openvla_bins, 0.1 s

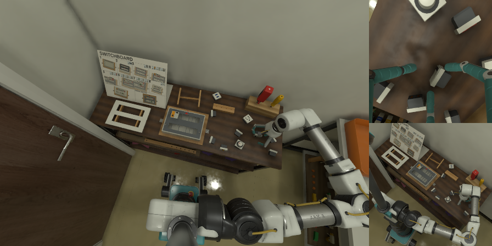R 449 83 944, 2 32 95, 22 -93 31, 61, tips 0 -36 199, 32 18 199, -32 19 199. Base. Camera 954, -1 -36 -93

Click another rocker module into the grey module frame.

128 129 132 128 128 128 64 128 128 128 128 128 128 128 128 128 128 128 128
